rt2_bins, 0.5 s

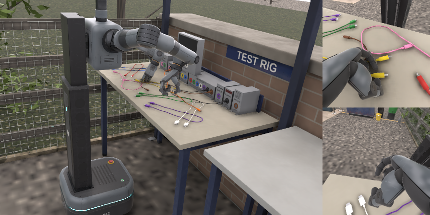R 280 -439 991, 4 -47 -88, -97 18 -14, 18, tips 17 22 108, 26 70 109, 6 44 75, -13 40 67. L 422 202 842, -23 41 -88, 56 80 23, 13, tips 18 -26 108, 26 -66 109, 6 -44 75, -13 -41 67. Base. Camera -473 -1673 1568, 45 79 -41, 88 -47 7

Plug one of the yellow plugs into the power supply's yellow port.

0 128 128 128 128 128 128 206 128 128 128 128 128 128 128 128 128 128 128 128 128 128 128 128 128 128 219 128 128 128 128 128 128 128 128 128 128 128 128 128 128 128
